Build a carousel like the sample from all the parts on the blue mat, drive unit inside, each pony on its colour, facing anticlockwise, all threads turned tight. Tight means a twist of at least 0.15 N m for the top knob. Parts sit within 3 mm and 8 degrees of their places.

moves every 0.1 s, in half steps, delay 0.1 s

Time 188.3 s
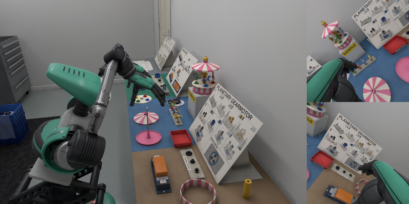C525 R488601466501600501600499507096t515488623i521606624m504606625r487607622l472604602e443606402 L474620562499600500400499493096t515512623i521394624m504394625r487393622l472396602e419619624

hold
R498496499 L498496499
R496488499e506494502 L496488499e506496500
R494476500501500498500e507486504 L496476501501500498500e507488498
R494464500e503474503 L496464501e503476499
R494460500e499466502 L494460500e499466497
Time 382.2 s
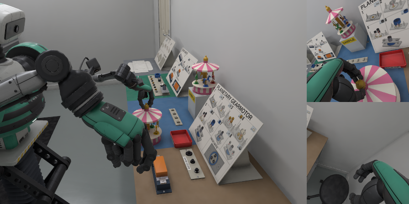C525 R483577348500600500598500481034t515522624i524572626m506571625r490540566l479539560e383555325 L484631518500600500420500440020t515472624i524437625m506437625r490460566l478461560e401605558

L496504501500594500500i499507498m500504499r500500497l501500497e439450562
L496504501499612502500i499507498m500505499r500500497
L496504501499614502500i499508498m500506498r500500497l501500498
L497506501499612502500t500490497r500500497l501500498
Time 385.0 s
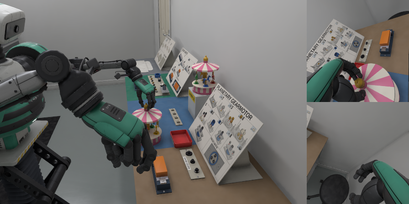C525 R483577347500600500598500481034t515522624i524572626m506571625r490540566l479539560e383555325 L484631519500600500411499546027t514474624i524432626m507432626r491460565l479461559e389591571

L501496498499396497500
L502496501499396497500
L504498499500396500500
L504498499500398500500t501499500i500502500m500503500
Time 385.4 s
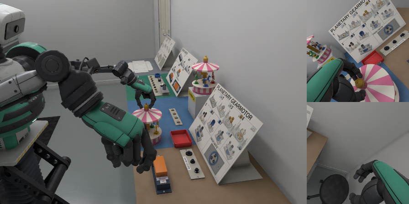C525 R483577348500600500598500481034t515522624i524572626m506571625r490540566l479539560e383555325 L484631518501600499403500475027t514474624i524432626m507432626r490460566l478461560e396599565

L503498499502422501500t501496500i500506500m500506500
L500498500502456501500m500506500
L497498501502482501500t500496501i499506500m500505500
L497500501502498501500t500499500i499501500m500502499
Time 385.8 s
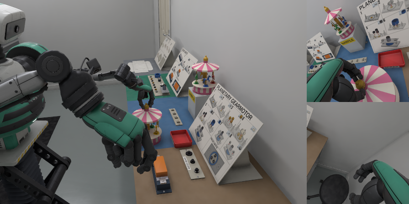C525 R483577347500600500598500481034t515522624i524572626m506571625r490540566l479539560e383555325 L484631518501600500425500434020t515472624i524437626m507437626r490460566l478461560e403605557

L498504499501514503500t500494498i499503499m499504498r500500498l500500499
L498506499501528503500t501489497i499505498m499506497r500500497l501500497
L498506499500558500500t501488496i499506498m499507497
L496506501500590500500t500488497i499507498m500507497r500500497l501499497
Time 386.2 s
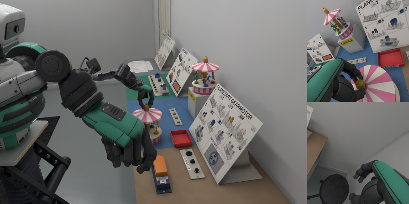C525 R483577347500600500598500481034t515522624i524572626m506571625r490540566l479539560e383555325 L484631518500600500417500445018t516471624i524437625m506438625r490460564l479461558e399603561

L496504501501610503500r500500497l501499497
L496504501501614503500e450438549
L497506501500610500500r500500497l500500498
L497506503498606499500
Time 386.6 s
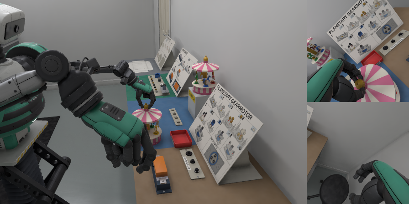C525 R483576348500600500598500481034t515522624i524572626m506571625r490540566l479539560e383555325 L484631518500600501401500516017t516470624i524437625m506438625r490460561l479460555e390592571

L499506504497606501500t499489497r500499497l500500498
L499506504499608502500
L499506504499610502500
L501506503499612502500r500499498l500499499
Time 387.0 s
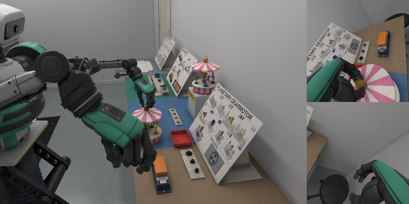C525 R483577347500600500598500481034t515522624i524572626m506571625r490540566l479539560e383555324 L484631518500600501438500579017t515470624i524437625m506438625r490459558l479460553e395594568

L502506501499614502500
L500506500499616502500
L500506500499596502500t500494499i500504499m500504499
L500504500501560503500t501500500i500499500m500500501r500500501l500501501
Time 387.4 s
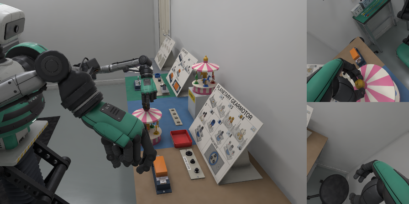C525 R483577347500600500598500481034t515522624i524572626m506571625r490540566l479539560e383555325 L484631518500600499512501599017t515470624i524438625m506438625r490458556l478459552e412596556

L498504499502528501500t500501500m500499500
Lt500501500i500498500m500498500
Lt499501500i500498500m500497500
Lt500502500i500497500m500497500
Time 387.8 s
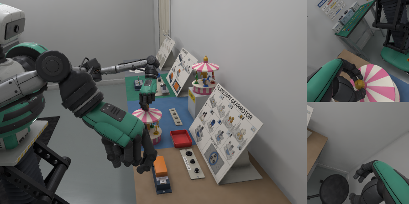C525 R483577348500600500598500481034t515522624i524572626m506571625r490540566l479539560e383555325 L484632518500600500531500595021t516472624i524436625m506436625r490458557l478460552e415595553

L500500500
L500500500500480500500i500498500m500498500r500501501
L501498503500440500500r500502503l501500502
L499498504500410500500r500501506
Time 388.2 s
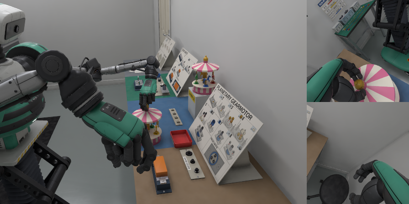C525 R483577347500600500598500481034t515522624i524572626m506571625r490540566l479539560e383555325 L484632518500600500521500598026t516474624i524433625m506433626r490459558l478460553e411596556

L496496505499398497500t499500500l501501505
L495496503499398497500r500500504
L498496499499398497500l500500504e424472553
L499498497498396499500r500500502l500500502
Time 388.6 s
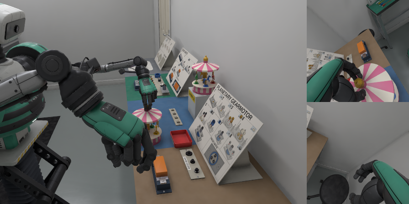C525 R482576348500600500598500481034t515522624i524572626m506571625r490540566l479539560e383555325 L484632519500600501453499588027t515474624i524432625m506432626r490460564l479461558e395594567

L499498497498396499500
L499496496499398497500
L499496496499398497500
L501496498499396497500
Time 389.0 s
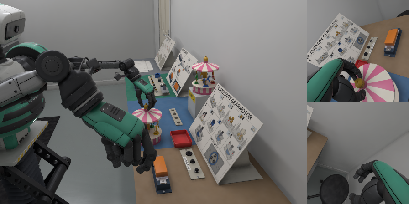C525 R483576348500600500598500481034t515522624i524572626m506571625r490540566l479539560e383555325 L484631518500600500406499534027t515474624i524432625m506432626r490460566l479461559e389591571

L503498499499396497500
L504498499501396498500
L503498499500396500500
L502498501500414500500t500495500i500505500m500506500
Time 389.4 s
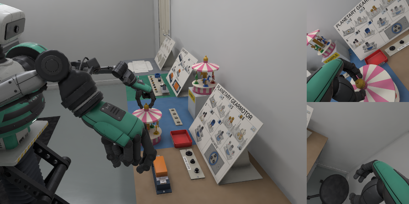C525 R483577348500600500598500481034t515522624i524572626m506571625r490540566l479539560e383555325 L484631518501600499407501463027t515474624i524432625m506432626r490460566l479461559e398600563

L500498500502446501500
L498500499501474503500i500506500m500506500
L500500500501492503500t501498499i500501499m500501499
L500502500501508503500t501494498i499503499m500503498r500500499l500500499
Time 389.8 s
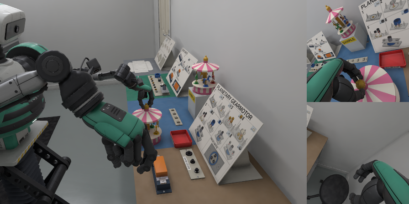C525 R483577347500600500598500481034t515522624i524572626m506571625r490540566l479539560e383555325 L484631518501600500425500433020t514472625i524437626m506437626r490460566l479461559e403604558

L498504499502524501500t502488497i499504498m500505497r500500497l501500497
L498506499500548500500t502487497i499505499m500506498
L497504501500580500500i499506498r500500497l501499497
L497504501499604502500r500500497l501500498e436442561
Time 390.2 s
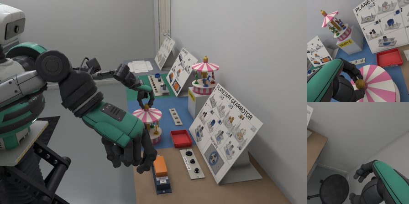C525 R483577347500600500598500481034t515522624i524572626m506571625r490540566l479539560e383555325 L484631518500600500412501453018t515470624i524437625m506438625r490460563l479461556e397600564

L496506501499614502500l500500498
L496504501499614502500t500490497r500500497l500500498
L497504501500608500500
L499506502500606500500r500499497l500499498
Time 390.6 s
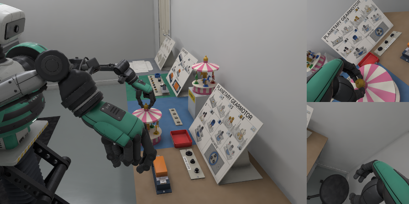C525 R483577348500600500598500481034t515522624i524572626m506571625r490540566l479539560e383555325 L484631518500600501404500529017t515469624i524436625m506437625r491460559l479461554e389590571

L499506502499606502500
L499506502499608502500
L499506502499612502500r499499499l500499499
L500506500499614502500
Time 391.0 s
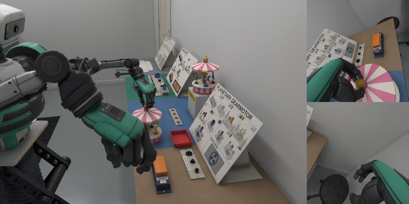C525 R483577347500600500598500481034t515522624i524572626m506571625r490540566l479539560e383555324 L484631519501600501449500586017t515469624i524436625m506437625r491459557l479460552e398594566

L501506498499616502500
L499506497499604502500t500493498i499504499m500504498
L498504499501572503500t500498500i500501500m500501500
L497504501501538503500t501500500i500499500m500499500
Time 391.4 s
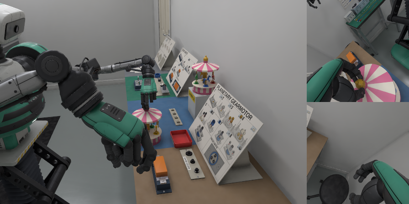C525 R483577347500600500598500481034t515522624i524572626m506571625r490540566l479539560e383555325 L484631518501600499521501598018t515470624i524437625m506438625r490459557l478459552e413595555

L497504501t500501500i500498500m500498500
Lt500501500i500497500m500497500
Lt500501500
Lt500501500i500499500m500498500
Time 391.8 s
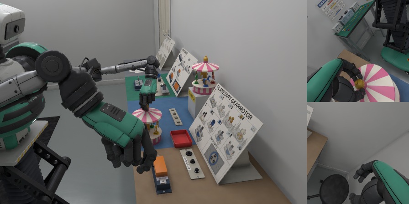C525 R483577348500600500598500481034t515522624i524572626m506571625r490540566l479539560e383555325 L484632518500600499531501595022t515472624i524434625m506435625r490459557l478459552e415595553

L500500500500490500500
L500500500500452500500t500501500m500498500r500500502l500500502
L499498504500416500500t500501500i500499500l500501503
L497496503500400500500t500501500r500501506e416496563
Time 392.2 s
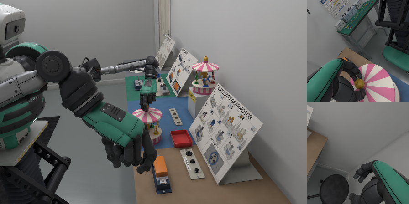C525 R483577347500600500598500481034t515522624i524572626m506571625r490540566l479539560e383555325 L484632518500600500510500600025t515473624i524433625m506433625r490459558l478459553e408596559

L495496503498398499500r500501504l501502504
L496496499499396497500t500501500
L499498497499396497500r500500502l501501503
L499498497499398497500r500500502
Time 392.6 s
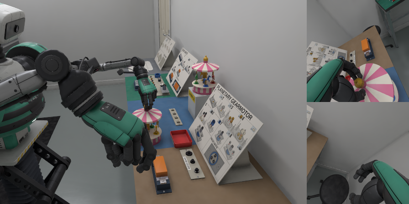C525 R483576348500600500598500481034t515522624i524572626m506571625r490540566l479539560e383555325 L484631519500600501441499581027t515474624i524432625m506432625r490460562l479461557e393592569

L499498497499398497500r500500502l500500502
L499496497499398497500r500500502
L499496497499396497500
L501498498499396497500
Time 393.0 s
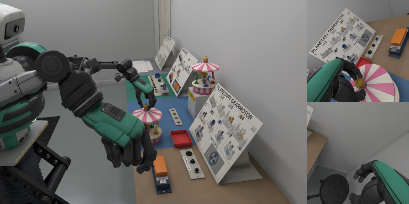C525 R483577348500600500598500481034t515522624i524572626m506571625r490540566l479539560e383555324 L483631519500600500402500522027t515474624i524432625m506432625r490460565l479461559e390591571

L503498499498396499500
L504498499500396500500
L503498499502406501500t500497500i500503500m500504500
L501498498502436501500t500496500i500504500m500505500
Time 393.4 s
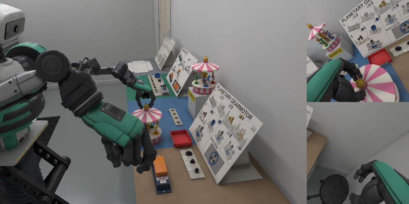C525 R483577348500600500598500481034t515522624i524572626m506571625r490540566l479539560e383555325 L484631518501600499412500452027t515474624i524432625m506432625r490460566l479461559e400601561

L498500499502466501500m500505500
Lt500499500i500504500m500505500
L499502502501504503500t500501500i500499500m500501500
L500504500501520503500t501495499i499501500m500502499
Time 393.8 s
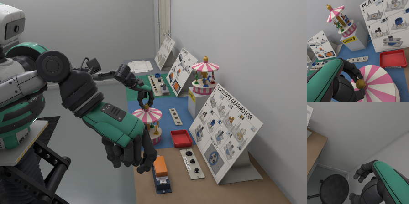C525 R483577347500600500598500481034t515522624i524572626m506571625r490540566l479539560e383555325 L484631518501600500425501434020t515472624i524436625m506437626r490460566l479461559e403603558

L498506499500538500500t501490498i499503499m500503498r500500497l501499498e473478531
L498506499500570500500i499504499
L496504501499598502500m500503499r500500497l501499497
L496504501499614502500t500491498i500505499m500504499r500500497
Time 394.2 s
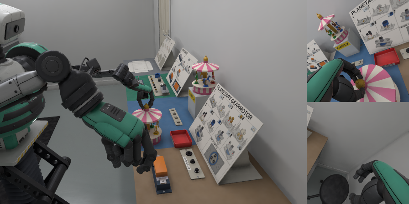C525 R483577347500600500598500481034t515522624i524572626m506571625r490540566l479539560e383555325 L484631518500600501406500465018t516470624i523436625m506437625r490460563l479460557e395596567

L496504501500614500500t500491497i499506498m500505498l500500498
L498504499500610500500i499507498m500506498r500500497l500500498e475458523
L499504502500606500500l500500498
L499504502499604502500r500499497l500499498
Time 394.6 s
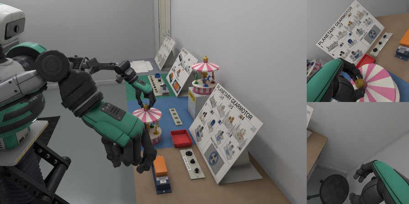C525 R483577348500600500598500481034t515522624i524572626m506571625r490540566l479539560e383555325 L484631518500600501409500541018t516469624i523435625m506437625r490460560l479460554e390588572

L499504502497604501500t499491498l500499498
L500504500497606501500
L500506500499612502500r500499498l500499498
L501506498501614503500
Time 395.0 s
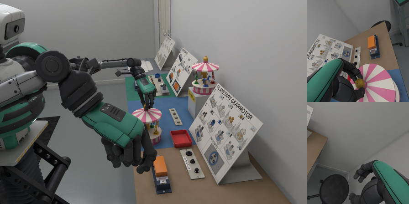C525 R483577347500600500598500481034t515522624i524572626m506571625r490540566l479539560e383555325 L484631519501600500460500592018t515469624i523436625m506437625r490459558l478459552e400594565

L499504497501614503500t500492498i500505499m500504499e593498436
L499504497499586502500t500497499i500502499m500502499r500500501l500500501
L498504499499550502500t501500500i500499500m500499500l500501501
L496504501501522503500t500501500i500498500
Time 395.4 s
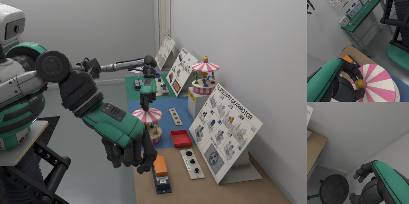C525 R483577347500600500598500481034t515522624i524572626m506571625r490540566l479539560e383555325 L484631518501600499525501597019t515470624i524436625m506437624r490458557l478458552e414593555

L496502501t500501500i500497500m500497500
Lt500501500
Li500499500
L500500500500498500500
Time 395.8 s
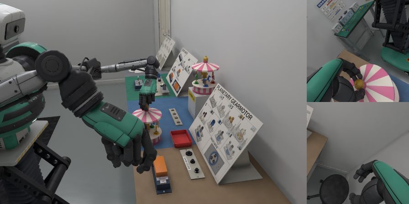C525 R483577348500600500598500481034t515522624i524572626m506571625r490540566l479539560e383555325 L484632518500600500531500595023t514472624i524433625m506434624r490458557l478459552e415593555

L500500500500468500500
L499498502500428500500
L499496504500404500500
L497496503499396497500t500501500m500499501r500500502l501500502e414484562
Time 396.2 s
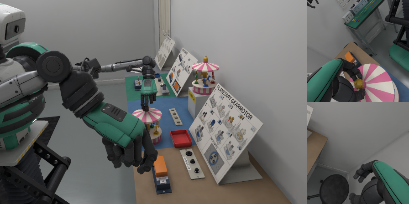C525 R483577348500600500598500481034t515522624i524572626m506571625r490540566l479539560e383555325 L484632519499600500491499600024t514472624i524433625m506434624r490458557l478459552e406594562

L497496501499396497500
L498496499499396497500r500501502
L499496497499398497500
L499496497499400497500m500501499
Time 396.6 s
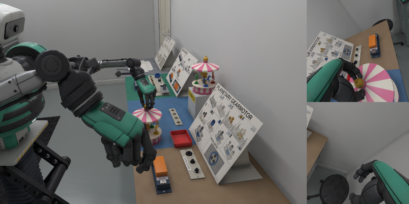C525 R483577347500600500598500481034t515522624i524572626m506571625r490540566l479539560e383555324 L483632519499600501427499568025t514473624i524433625m506433626r490459560l479459554e392588571

L499498497499400497500
L499498497499400497500
L501496498499398497500
L503496499499396497500
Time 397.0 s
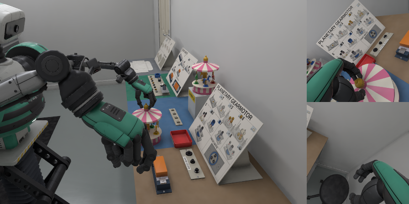C525 R483577348500600500598500481034t515522624i524572626m506571625r490540566l479539560e383555324 L483631518500600500400500504025t514473624i524433625m506433625r490459560l479459554e391589571

L504496499498396499500i499501500
L504498499500396500500t501500500i500500501r500500504l500502504e568548447
L502498501502420501500t501496501i500503501m500504501r500500506l500502506
L500498500502452501500t500496500i500504500
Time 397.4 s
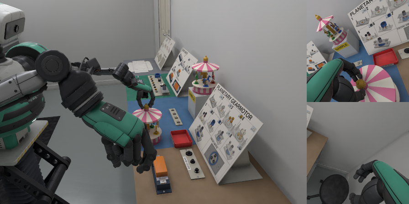C525 R483577348500600500598500481034t515522624i524572626m506571625r490540566l479539560e383555325 L484631518501600500419501441024t515473624i524433626m506434625r490460563l478461558e402597562

L498500499501480503500t500498500i500506499m500504500
Lt500498499i500502499m500501499
L500502500500512500500t501493498i500503499m500502499r500500499l501500499
L500506500500526500500t502488497i499505499m500504498r500500497l501500497
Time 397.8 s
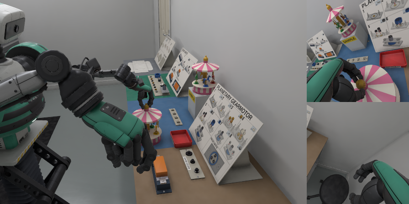C525 R483577348500600500598500481034t515522624i524572626m506571625r490540566l479539560e383555325 L484631518501600500423500436020t515471624i524436625m506437625r490459566l479461560e403598561

L498506499502552501500t502486496i499507498m500505498
L498506499501580503500r500500497l501500497
L497504501499600502500r500500497l501499497
L496504501499606502500t501488497
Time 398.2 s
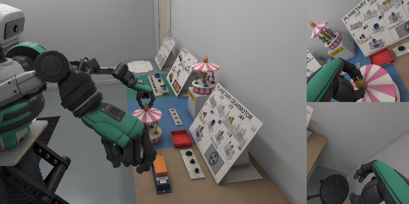C525 R482577347500600500598500481034t515522624i524572626m506571625r490540566l479539560e383555324 L484631518500600501402500480017t515469624i524437625m506437625r491460562l479461556e394592569

L496504501500604500500m500505498r500500497l500500498
L497504501500602500500t500489497l500500498
L499506502499600502500m500506498r499500497l500500498
L499506502497600501500
